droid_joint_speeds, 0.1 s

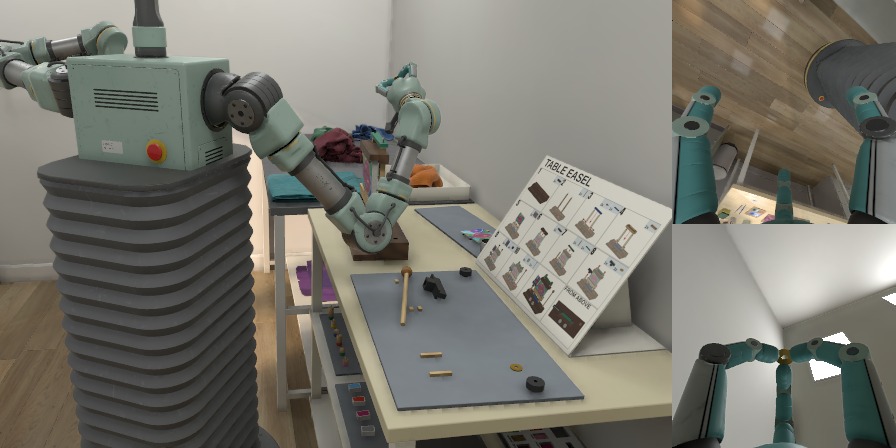R joints 16 33 40 120 108 -68 -44, 487 -407 435, 86 43 27, -46 44 77, 15, tips 0 -15 132, 14 8 132, -14 8 132. L joints 106 76 -86 132 -119 128 -78, 322 351 281, -1 0 -100, 0 -100 0, 142, tips 0 82 146, 72 -41 146, -72 -41 146. Torso joints 393. Base. Camera -999 -752 571, 89 30 -33, 33 -94 2

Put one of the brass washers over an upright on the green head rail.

[0.57, 0.49, -0.75, -0.65, 1.09, -0.80, -0.53, 1.00, 0.000, 0.000, 0.000, 0.000, 0.000, 0.000, 0.000, 0.000, 0.000, -0.02, 0.01, 0.00, 0.01, 0.00, -0.02, 0.02, 0.00, 0.000, 0.000, 0.000, 0.000, 0.000, 0.000, 0.000, 0.000, 0.000, 0.008, 0.000, 0.000, 0.00]
